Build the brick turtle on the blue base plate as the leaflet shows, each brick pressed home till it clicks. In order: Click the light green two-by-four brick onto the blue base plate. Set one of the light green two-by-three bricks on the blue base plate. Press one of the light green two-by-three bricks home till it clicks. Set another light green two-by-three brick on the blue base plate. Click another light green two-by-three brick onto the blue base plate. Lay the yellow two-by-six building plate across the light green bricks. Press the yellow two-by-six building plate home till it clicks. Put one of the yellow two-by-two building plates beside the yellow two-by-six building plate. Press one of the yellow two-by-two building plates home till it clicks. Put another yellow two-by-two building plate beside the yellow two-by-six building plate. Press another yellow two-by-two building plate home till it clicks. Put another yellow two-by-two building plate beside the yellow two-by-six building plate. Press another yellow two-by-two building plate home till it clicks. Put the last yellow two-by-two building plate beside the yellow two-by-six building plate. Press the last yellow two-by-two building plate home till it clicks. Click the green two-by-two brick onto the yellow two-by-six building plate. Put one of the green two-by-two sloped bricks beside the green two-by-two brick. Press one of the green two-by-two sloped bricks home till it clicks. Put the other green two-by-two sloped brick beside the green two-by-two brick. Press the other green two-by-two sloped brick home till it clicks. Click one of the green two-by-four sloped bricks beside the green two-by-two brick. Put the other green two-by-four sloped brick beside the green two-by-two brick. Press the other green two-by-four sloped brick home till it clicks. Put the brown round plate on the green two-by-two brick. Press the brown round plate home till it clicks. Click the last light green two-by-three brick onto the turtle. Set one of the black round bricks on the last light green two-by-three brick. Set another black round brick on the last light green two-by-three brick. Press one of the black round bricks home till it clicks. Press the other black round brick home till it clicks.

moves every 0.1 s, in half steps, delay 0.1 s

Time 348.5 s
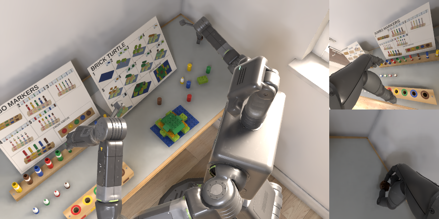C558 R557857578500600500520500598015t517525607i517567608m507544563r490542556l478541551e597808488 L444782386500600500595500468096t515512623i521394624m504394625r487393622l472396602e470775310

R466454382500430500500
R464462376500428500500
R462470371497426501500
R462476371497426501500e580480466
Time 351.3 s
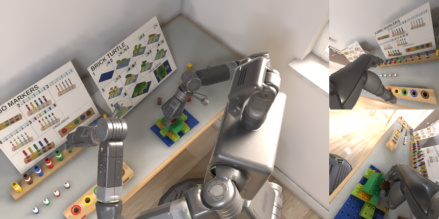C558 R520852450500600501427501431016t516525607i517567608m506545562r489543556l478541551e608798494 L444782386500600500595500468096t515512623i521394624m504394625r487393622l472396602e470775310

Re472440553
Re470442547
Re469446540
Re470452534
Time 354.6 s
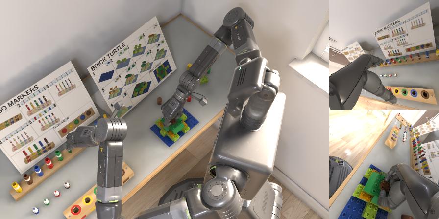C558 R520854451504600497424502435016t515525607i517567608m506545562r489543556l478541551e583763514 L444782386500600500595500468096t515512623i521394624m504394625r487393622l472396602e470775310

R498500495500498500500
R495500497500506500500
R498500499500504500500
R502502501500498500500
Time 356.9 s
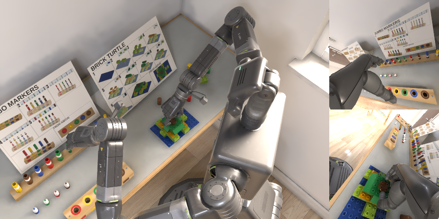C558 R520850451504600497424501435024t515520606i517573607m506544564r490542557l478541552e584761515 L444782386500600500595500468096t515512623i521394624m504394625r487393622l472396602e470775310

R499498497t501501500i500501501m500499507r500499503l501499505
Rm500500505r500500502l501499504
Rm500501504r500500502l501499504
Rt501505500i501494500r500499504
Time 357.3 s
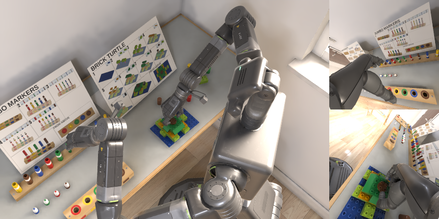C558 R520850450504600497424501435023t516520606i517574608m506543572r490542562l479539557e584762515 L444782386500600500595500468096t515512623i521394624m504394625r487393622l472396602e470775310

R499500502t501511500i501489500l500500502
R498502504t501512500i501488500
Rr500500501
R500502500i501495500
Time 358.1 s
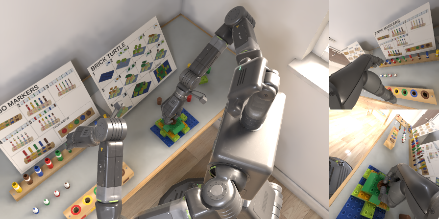C558 R520851451504600497424501435004t517532607i518559608m506544574r490540566l478539560e583762514 L444782386500600500595500468096t515512623i521394624m504394625r487393622l472396602e470775310

R501502498t500504500m500500501
R503504499t500502500m500500501r500500501
R502510501t500502498i500498499m500500499r500500499l500500499
R500520500t501504498i501495498m500500497r500500497l500500497
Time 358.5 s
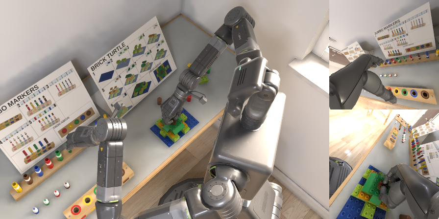C558 R520852451504600497424501435001t517535606i519557607m506543574r490540566l479539560e583762514 L444782386500600500595500468096t515512623i521394624m504394625r487393622l472396602e470775310

R502532501t501504498
R504534502m500500497r500500497l501500497
Rt500501501i500500502m500500497r500500497
Rm500500497l501501498
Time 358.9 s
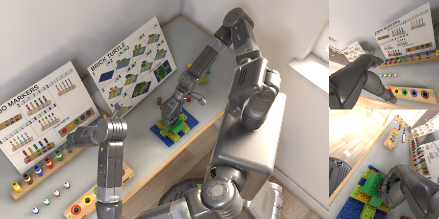C558 R518853450503600496424500435000t519539602i520552602m506543571r490540563l479539557e582763514 L444782386500600500595500468096t515512623i521394624m504394625r487393622l472396602e470775310

Rt499498503m500500497r500500497l500500498
R512514504i499502505m500500497l500500498
R512492504m500500497r500501497l500500498
R512484504m500500497r500501497l500501498
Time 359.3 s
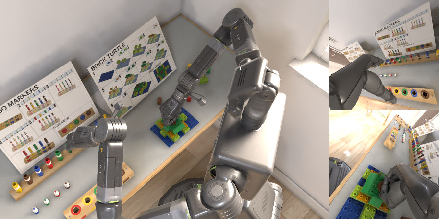C558 R518853450504600496424500435000t518539602i520552602m506543567r490540560l479539554e582763514 L444783386500600500595500468096t515512623i521394624m504394625r487393622l472396602e470775310

R506486501t499498502i499503503m500501498
R501492498t500498503i499505502m500500508r500499506l500499505
Rt500498502m500500508r500499507
Rm500501505
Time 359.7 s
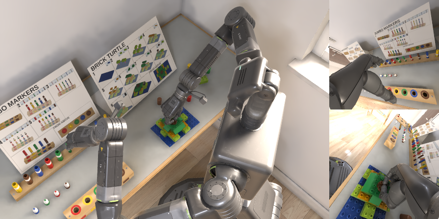C558 R520852451504600497424501435000t518536606i519556607m507543569r490540561l478539555e583762514 L444782386500600500595500468096t515512623i521394624m504394625r487393622l472396602e470775310

R501496498t500498500i500503500m500500502r500501503l500500503
R501480498t500493501i499507500m500500502r500500502l501500502
R501466498
R501472498
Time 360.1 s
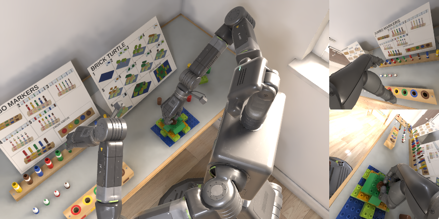C558 R520849451504600497424501435006t518532607i518562608m507543573r490540566l479539559e585761515 L444782386500600500595500468096t515512623i521394624m504394625r487393622l472396602e470775310

R501488498t500498500
hold
hold
R501488498
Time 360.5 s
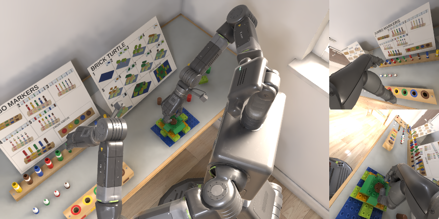C558 R520847451504600497424501435010t518529607i517565608m507544574r490540566l479539560e585760515 L444782386500600500595500468096t515512623i521394624m504394625r487393622l472396602e470775310

R501480498
R501482498
hold
hold
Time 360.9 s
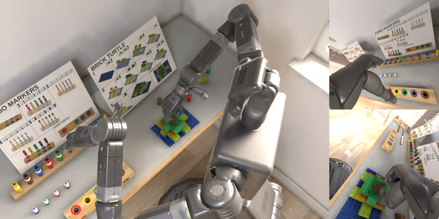C558 R520844451504600497424501435010t518529607i517565608m507544574r490540566l479539560e586759515 L444782386500600500595500468096t515512623i521394624m504394625r487393622l472396602e470775310

hold
Rt500499501i500501502
Rt500493509i498509511
Rt501482516i497524517
Rt499468515i498533513
Rt499469508i500527505
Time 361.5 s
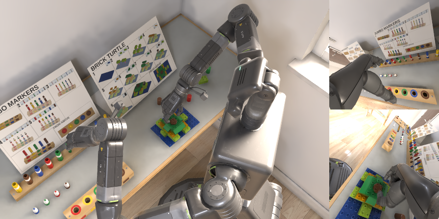C558 R520844451504600497424501435040t518511622i514589625m507544574r490540566l479539560e586759515 L444782386500600500595500468096t515512623i521394624m504394625r487393622l472396602e470775310

Rt499477501
Rt498489499i501507499
Rt498495499i500503499
hold
Rt500501500i500499500
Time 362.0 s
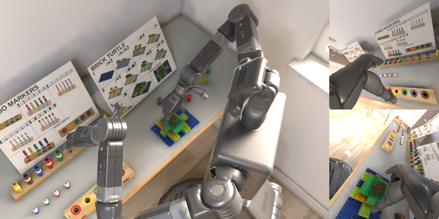C558 R520844451504600497424501435071t515488623i515604624m507544574r490540566l479539560e586759515 L444782386500600500595500468096t515512623i521394624m504394625r487393622l472396602e470775310

R510492515502492501500t500507501i500493501
R521482536502480501500t500512501i500489501
R532478555502472501500t500515501i500491500
R537478563500468500500t500513500
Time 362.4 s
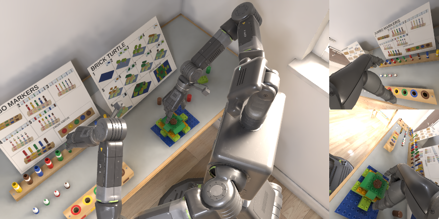C558 R523842458504600498432502427053t516499624i515592626m507544574r490540566l479539560e592755515 L444782386500600500595500468096t515512623i521394624m504394625r487393622l472396602e470775310

R543480568500464500500t500513500i500493499
R547484582502456501500t500512500i500490500
R555488596501448503500t500506500i500489500
R564494609499442502500t500504500i500496500
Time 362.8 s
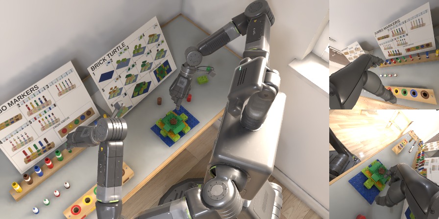C558 R533839474503600500456502410034t515513624i515582626m507544574r490540566l479539560e603751513 L444782386500600500595500468096t515512623i521394624m504394625r487393622l472396602e470775310

R567502613499442502500t500499500
R566512615499442502500t500505500i500496500r500500499l500500499
R566522615499440502500t500501500i500498500r500501500l500501500
R562530608502442501500t500504500i500495500
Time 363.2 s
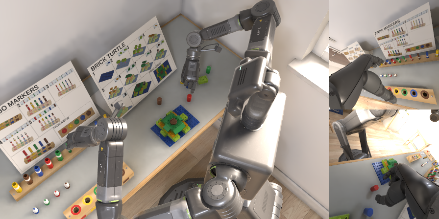C558 R546841498501600499494499400030t515516624i515578626m507544574r490540565l479539559e605751512 L444782386500600500595500468096t515512623i521394624m504394625r487393622l472396602e470775310

R559538602502444501500t500499500i499500500r500500501l500500501
R549542583502452501500i500501500
R538542564500460500500e460514511
R521530536503474499500e466508509
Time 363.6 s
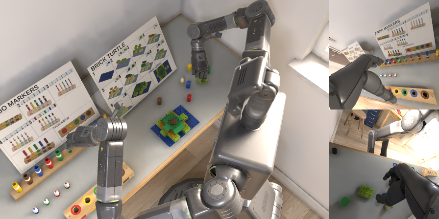C558 R556849515499600499527499404030t515515624i515578626m507544574r490540566l479539560e599753514 L444782386500600500595500468096t515512623i521394624m504394625r487393622l472396602e470775310

R509512516
R502502501
hold
hold
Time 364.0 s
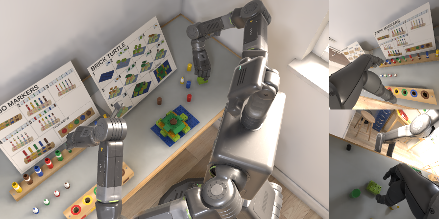C558 R557851517500600500532500405031t515515624i515579626m507544574r490540566l479539560e597753514 L444782386500600500595500468096t515512623i521394624m504394625r487393622l472396602e470775310

R500528500500502500500t500504500i500495500
R500554500t500505500i500494500
R500554500
R499534497t500504500i500494500
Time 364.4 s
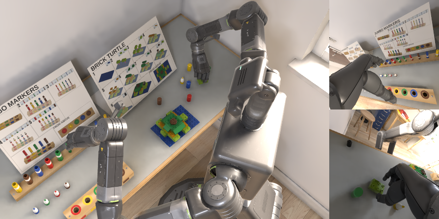C558 R557859517500600500531500405024t515519624i515573626m507544574r490540566l479539560e592756515 L444782386500600500595500468096t515512623i521394624m504394625r487393622l472396602e470775310

R501514498t500504500i500494500
Rt500504500i500494500
R501498498t500504500i500494500
Rt500505500i500494500
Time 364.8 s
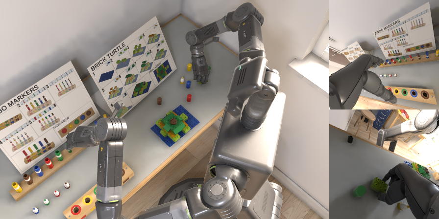C558 R557861517500600500531500405017t516523625i515567626m507544574r490540566l479539560e591757515 L444782386500600500595500468096t515512623i521394624m504394625r487393622l472396602e470775310

Rt500504499i500494498r500500499
Rt501513497i502486496m500500498r500500497l500500498
Rt501521494i503479492m500500497l501500497
Rt502524493i504478492m500500497r500500497
Rt502524493i504477492m500500497r500500497l501501497
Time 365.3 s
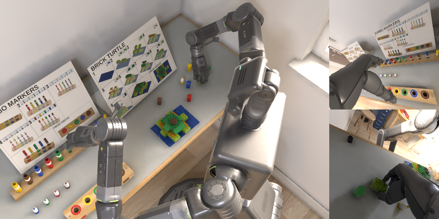C558 R557861517500600500531500405015t515524624i515565625m507544572r490540564l479539558e591757515 L444782386500600500595500468096t515512623i521394624m504394625r487393622l472396602e470775310

R501486498m500500497r500500497
R501468498m500500497r500500497l500500498
R494450486500498500500m500500497r500500497l500500498
R486436463500490500500
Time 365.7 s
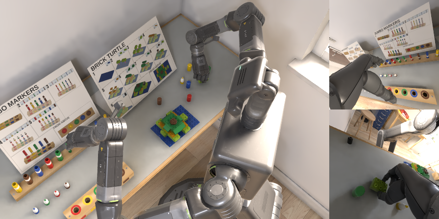C558 R557858517500600500531500405015t515524624i517565626m507544568r491540560l479540555e594755514 L444782386500600500595500468096t515512623i521394624m504394625r487393622l472396602e470775310

R473434436500482500500m500500497r500501497l500501498
R464442410501478498500
R456454395501476498500m500500497l500501498
R450466385501476498500m500501498r499501499
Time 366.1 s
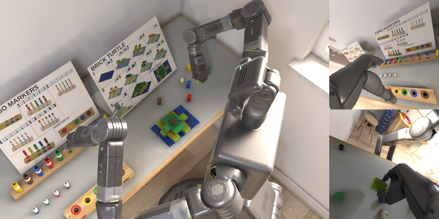C558 R551846504500600501542500409015t515524624i517565626m507544565r491541558l479541553e597753514 L444782386500600500595500468096t515512623i521394624m504394625r487393622l472396602e470775310

R450480382498476499500
R450490382498476499500e430508508
R453498384500476500500t504524493r500501499l500501499e416510505
R456504392500478500500e405514499
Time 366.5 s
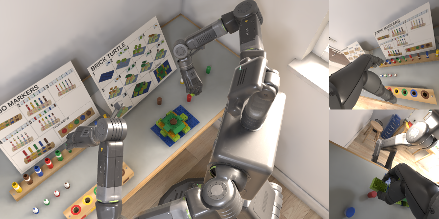C558 R541842480501600501557500418015t515524624i517565626m507545563r490542557l478541552e583755515 L444782386500600500595500468096t515512623i521394624m504394625r487393622l472396602e470775310

R463510408500482500500
R470514425500486500500
R483512452500490500500
R493506476
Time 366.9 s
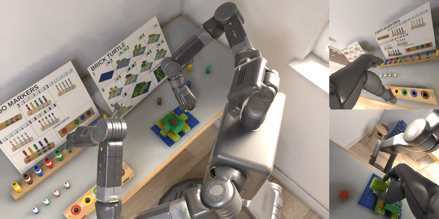C558 R534845463501600502567501426015t516524624i517565626m507545563r490542556l478542551e568759514 L444783386500600500595500468096t515512623i521394624m504394625r487393622l472396602e470775310

hold
hold
hold
R500522500496504503500
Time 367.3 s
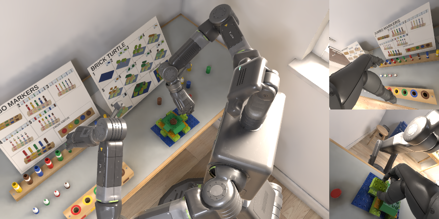C558 R533846462501600502568501427015t516524624i517565626m507545563r490542556l478542551e567759514 L444782386500600500595500468096t515512623i521394624m504394625r487393622l472396602e470775310

R496544500495506502500
R496544498495506502500
R497524496
R499512497
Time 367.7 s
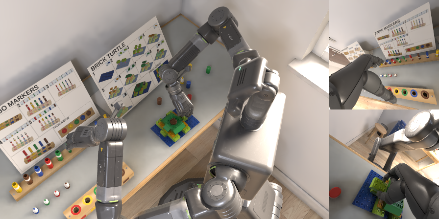C558 R532852462500600499566499425015t516524624i517565626m507545563r490542556l478542551e566762513 L444782386500600500595500468096t515512623i521394624m504394625r487393622l472396602e470775310

R499508497
R498504499502496501500
hold
R500500500500500500500
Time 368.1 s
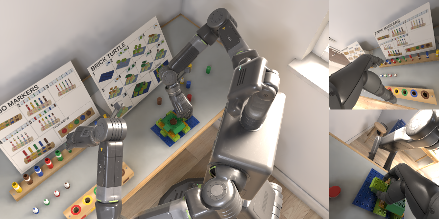C558 R532854461500600499566499425015t517525624i517565626m507545563r490542556l478542551e565763513 L444782386500600500595500468096t515512623i521394624m504394625r487393622l472396602e470775310

R502500496500508500500
R505500496500502500500
R505500496500494500500
R504500497500494500500
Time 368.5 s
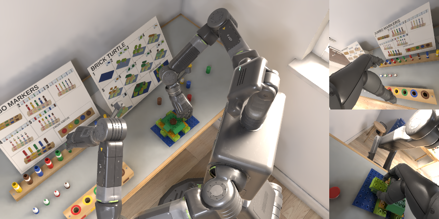C558 R532854461500600499565499424015t516525624i517565626m507545563r490542556l478542551e566763513 L444782386500600500595500468096t515512623i521394624m504394625r487393622l472396602e470775310

R500502500500502500500
R500508500
R500514500
R500518500
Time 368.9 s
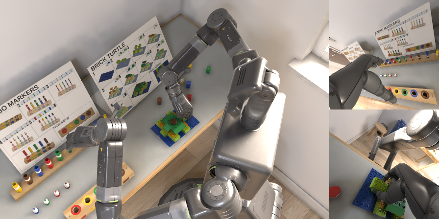C558 R532855461500600498566499425015t517525624i517565626m507545563r490542556l478542551e565764512 L444782386500600500595500468096t515512623i521394624m504394625r487393622l472396602e470775310

R500518500e490502497
hold
Rt501523493r500501500
R499506502500498500500
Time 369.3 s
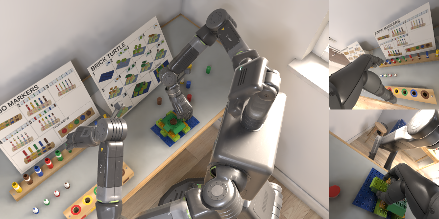C558 R532856461500600498566499425015t517525624i517565626m507545563r490542556l478542551e564763512 L444782386500600500595500468096t515512623i521394624m504394625r487393622l472396602e470775310

R498498504
R498496504500498500500
hold
hold
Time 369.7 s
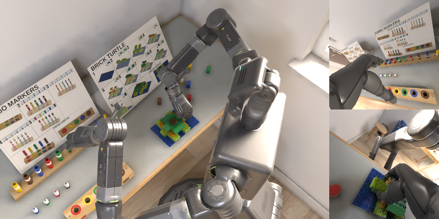C558 R532855462500600498567499426015t516525624i517565626m507545563r490543556l478542551e564763512 L444782386500600500595500468096t515512623i521394624m504394625r487393622l472396602e470775310

hold
Rt501517495i501482494
R500496500t500506499i500494499
Rt500499500i500501500
Ri501501500
R501488498t501499500i501502500
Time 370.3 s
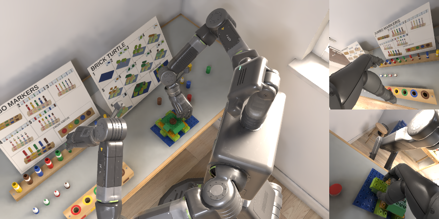C558 R532855462500600498567499426018t516523624i517567626m507545563r490543556l478542551e564763512 L444782386500600500595500468096t515512623i521394624m504394625r487393622l472396602e470775310

R502476496t501498500i501502500
R502468496t500495500i500507500m500500502r500499501l500499501
R501466498t499495500i499506500m500499505r500500503
R501476498t499498500i498505500m500500506r500499504l501498505
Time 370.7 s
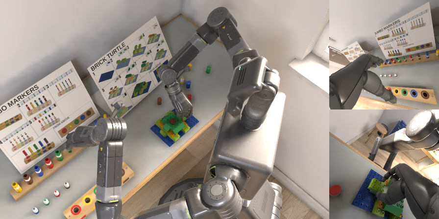C558 R532851462500600498567499426023t516520624i517572626m507545564r490542557l478541551e566761513 L444782386500600500595500468096t515512623i521394624m504394625r487393622l472396602e470775310

Rm500500506r500497504l500499503
Rt499501500i499500499m500500506r500498506l501499506
hold
Rr500500504l501499504
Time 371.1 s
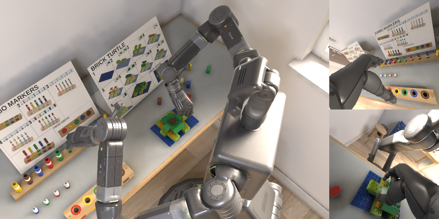C558 R532849462500600498567499426025t515519624i516574625m507544572r490540563l478540557e567761513 L444782386500600500595500468096t515512623i521394624m504394625r487393622l472396602e470775310

R503500499t500506500i500494500m499500502
R504500502t500512500i500489500
R504502502t500512500r500500501
R503502499t500511500i500489500
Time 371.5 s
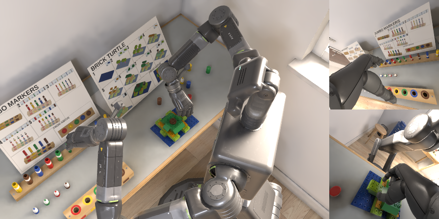C558 R532849462500600498567499426014t515526625i516567625m506544574r490540565l479539559e567761513 L444782386500600500595500468096t515512623i521394624m504394625r487393622l472396602e470775310

R501502498t500502499i500497499m500500499
R501502498t501507498i501492498m500500498r500500498l500500499
R501502498t500503500i500498500m500499500r499500500l500500501
R501502498t500502500i500499500l500501500
